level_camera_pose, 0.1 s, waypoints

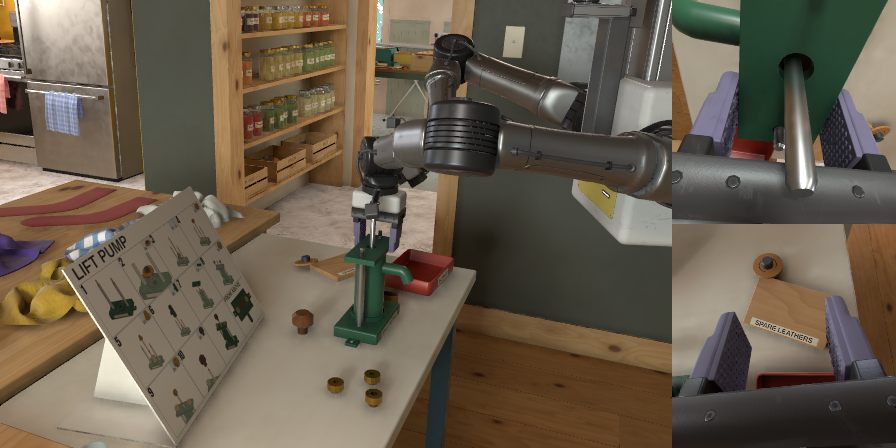R 117 404 1435, -73 62 29, 37 0 93, 57. L 94 458 1195, -1 100 0, -93 0 38, 60. Base. Camera 617, 1 33 94, 100 -3 0
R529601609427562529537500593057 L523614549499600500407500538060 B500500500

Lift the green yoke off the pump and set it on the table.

R529601609427562529538500593057 L523609549499600500407499536050 B499500500
